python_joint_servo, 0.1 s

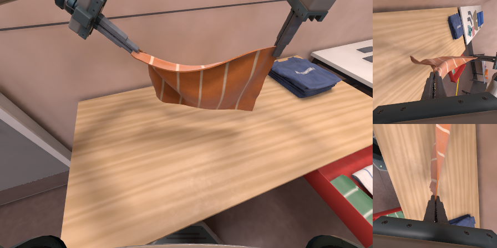R joints 114 47 -88 98 101 -101 -38, 619 -288 1212, 17 0 -99, 99 0 17, 3. L joints 114 49 -102 89 141 -68 35, 637 172 1209, 1 -71 -71, 0 -71 71, 4. Torso joints 713. Base. Head 0 50. Camera 133 0 1434, 64 0 -77, 0 -100 0
right.servo_j([1.991, 0.818, -1.528, 1.708, 1.771, -1.765, -0.659])
right.gripper.move(0.003)
left.servo_j([1.989, 0.853, -1.775, 1.551, 2.460, -1.195, 0.603])
left.gripper.move(0.004)
torso.move(0.713)
base.move(0.000, 0.000, 0.000)
head.move(-0.001, 0.874)

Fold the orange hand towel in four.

right.servo_j([1.993, 0.820, -1.527, 1.715, 1.765, -1.762, -0.656])
right.gripper.move(0.000)
left.servo_j([1.988, 0.854, -1.775, 1.553, 2.460, -1.193, 0.602])
left.gripper.move(0.006)
